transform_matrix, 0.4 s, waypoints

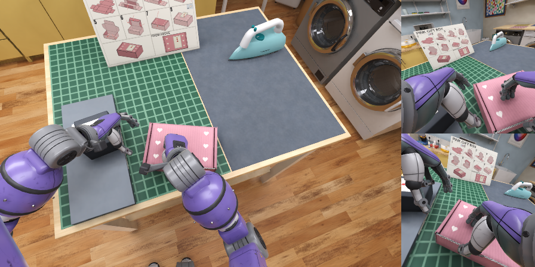R 451 -81 93, 0 27 -96, 98 -17 -5, 54, tips 15 12 124, 21 81 125, 4 82 125, -12 82 122. L 509 18 130, -7 -42 -90, -99 14 1, 78, tips 15 0 125, 24 -93 125, 6 -93 125, -10 -40 66. Base. Camera 222 -121 719, 43 -11 -90, -13 -99 6
right matrix: 0.181 0.984 0.002 0.451 0.947 -0.174 0.270 -0.081 0.266 -0.047 -0.963 0.093; gripper: 0.054; thumb: 0.015 0.012 0.124; index: 0.021 0.081 0.125; middle: 0.004 0.082 0.125; ring: -0.012 0.082 0.122
left matrix: -0.121 -0.990 -0.069 0.509 -0.896 0.139 -0.422 0.018 0.428 0.011 -0.904 0.130; gripper: 0.078; thumb: 0.015 0.000 0.125; index: 0.024 -0.093 0.125; middle: 0.006 -0.093 0.125; ring: -0.010 -0.040 0.066
base: 0.000 0.000 0.000

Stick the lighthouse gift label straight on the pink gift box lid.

right matrix: 0.126 0.992 -0.018 0.441 0.957 -0.117 0.267 -0.123 0.263 -0.051 -0.963 0.128; gripper: 0.019; thumb: 0.015 0.030 0.124; index: 0.021 0.061 0.125; middle: 0.004 0.061 0.125; ring: -0.013 0.061 0.122
left matrix: -0.480 -0.877 -0.026 0.518 -0.809 0.454 -0.372 0.086 0.338 -0.158 -0.928 0.149; gripper: 0.043; thumb: 0.015 -0.018 0.125; index: 0.024 -0.071 0.125; middle: 0.006 -0.072 0.125
